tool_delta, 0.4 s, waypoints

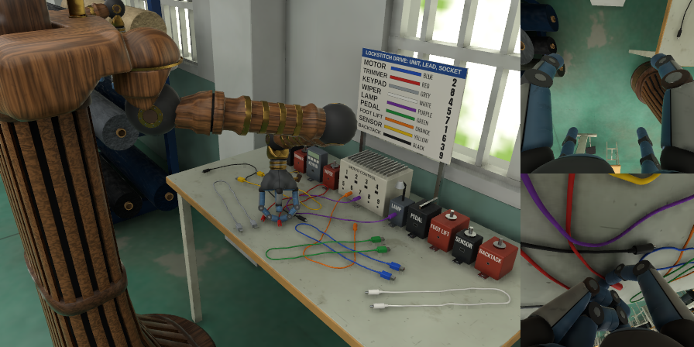R 50 836 1284, 1 91 -42, 1 -42 -91, 0, tips 0 33 125, 9 0 164, 0 -29 67, -8 0 164. L -582 478 1860, 0 100 0, 99 0 -14, 195, tips 0 110 179, 110 0 179, 0 -110 179, -110 0 179. Base. Camera 1640, -1 45 89, 100 2 0

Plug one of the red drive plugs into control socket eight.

R500511475496500500500t500501496i487499489m501519468r513499489 L500500500 B500500500
